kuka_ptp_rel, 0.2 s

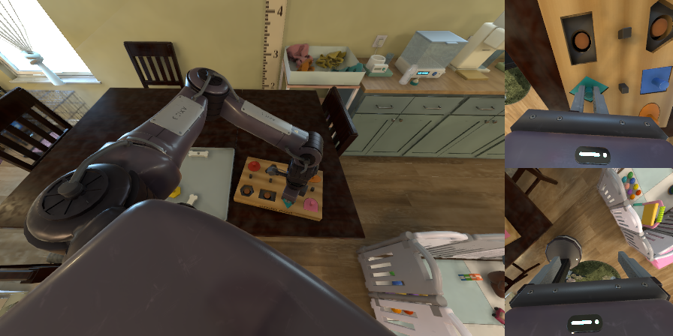R joints -15 131 8 108 -66 34 124, 431 -410 300, 0 0 -100, 0 -100 0, 110. L joints 87 25 -111 99 -68 -7 80, 432 83 51, 0 0 -100, 99 12 0, 15. Torso joints 884. Base. Head 35 55. Camera 116 39 669, 47 33 -82, 57 -82 0

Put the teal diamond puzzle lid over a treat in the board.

L: GRIP(33.6)
